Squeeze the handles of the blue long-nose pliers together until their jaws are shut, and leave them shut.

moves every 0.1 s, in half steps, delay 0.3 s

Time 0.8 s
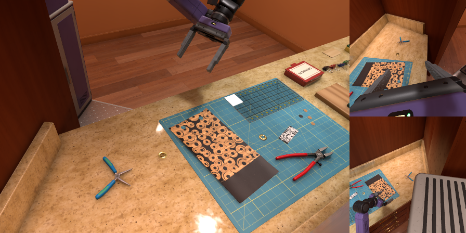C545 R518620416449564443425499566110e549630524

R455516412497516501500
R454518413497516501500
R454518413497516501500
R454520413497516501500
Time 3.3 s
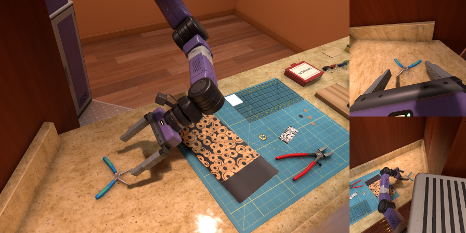C545 R473653346427562471463500593110e518608452

R477528488
R482518492500498500489
R473506493500494500500
R463498491500492500489
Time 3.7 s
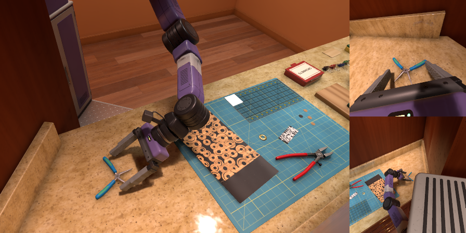C545 R467661343427562470461499592110e510609448

R465496485498488499500
R470498479498486499495
R476498475500486500500
R477496471500488500487
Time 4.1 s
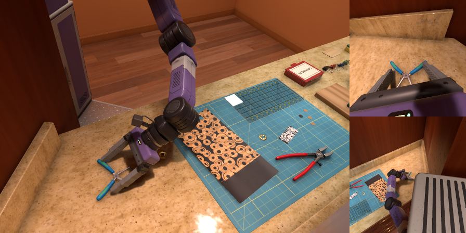C545 R460662340429562466456500590096e509612449

R483496473500488500500
R488496477500488500485
R494496482498488499500
R494496489500490500500
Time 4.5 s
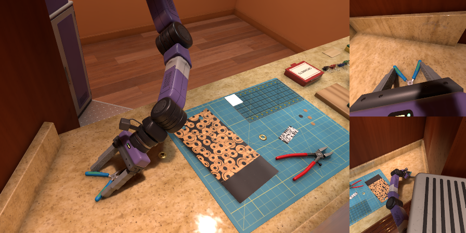C545 R455662333434562458446499584067e505612447

R495498496
hold
hold
R499496502498500499490
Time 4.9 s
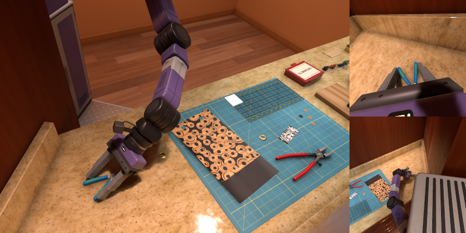C545 R454662331436562455442499581063e504612447

hold
hold
hold
hold
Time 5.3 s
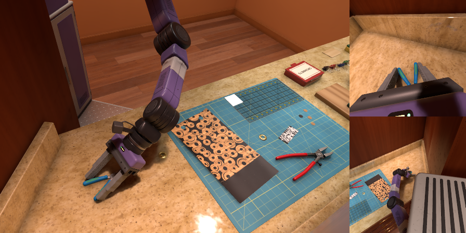C545 R454662331436562454442500581056e505612447

R499500502500500500496
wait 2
R501498503502500501514
hold
R499498502500500500500
hold
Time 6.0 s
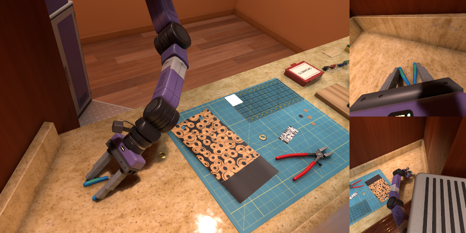C545 R454662331436562454442500581057e505612447

hold
R505492504
R510486508500500500508
R521470517
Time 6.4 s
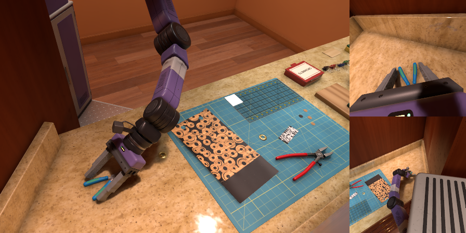C545 R454662331436562454442500581070e505612447

R532452527500500500530e542510524
R544436534e555504530
R551426539500500500512e562494533
R554424542e559490531
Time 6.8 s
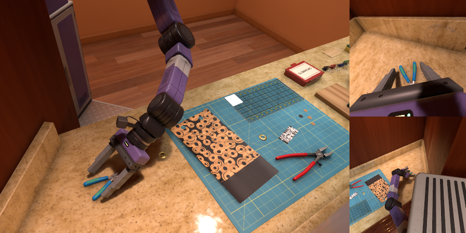C545 R460655335436562454442500581100e511614451

R548430540
R537446531
R524464521
R509482510
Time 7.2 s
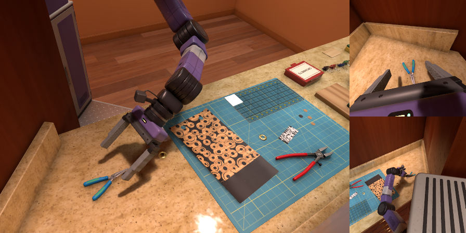C545 R470641342437562454441500581110e524612457

R501492503
hold
hold
R499498502
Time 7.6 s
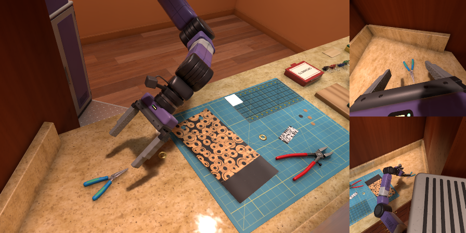C545 R474636345436562454442500581110e527611459

hold
R498496504
R498494504
hold
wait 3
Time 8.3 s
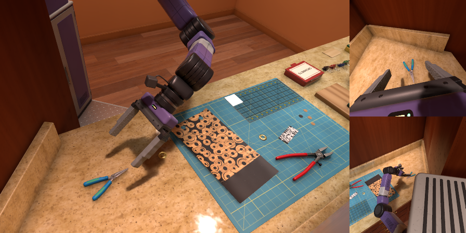C545 R474636345436562454442500581110e527611459

hold
hold
hold
hold
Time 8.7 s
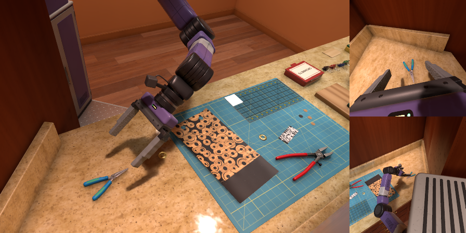C545 R474636345436562454442500581110e527611459

hold
hold
hold
hold
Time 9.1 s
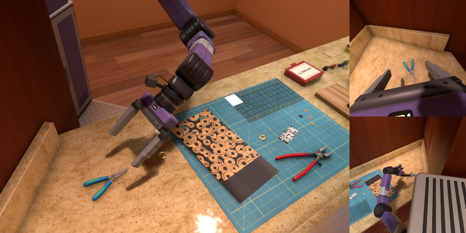C545 R474636345436562454442500581110e527611459

done
